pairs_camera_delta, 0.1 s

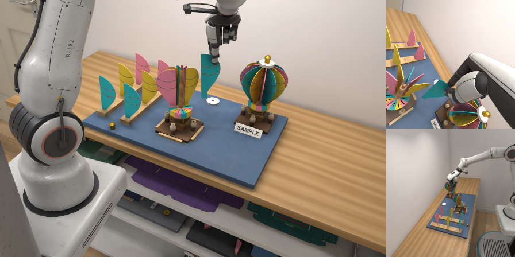R 71 -237 1151, 1 80 60, -6 -60 80, 0, tips 21 57 176, 23 74 179, 9 64 89, -14 61 79, -31 60 72. Base. Camera 1613, 5 -81 -59

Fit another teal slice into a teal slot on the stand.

position x=-19 y=+14 z=-21 rotation rx=+0.5 ry=-6.7 rz=-1.0 thumb thumb_x=+2 thumb_y=+11 thumb_z=-3 index index_x=+2 index_y=-11 index_z=-3 middle middle_x=+0 middle_y=+0 middle_z=+0 ring ring_x=+0 ring_y=+0 ring_z=+0 little little_x=+1 little_y=+0 little_z=+0 | base forward=+0 left=+0 turn_left=+0.0
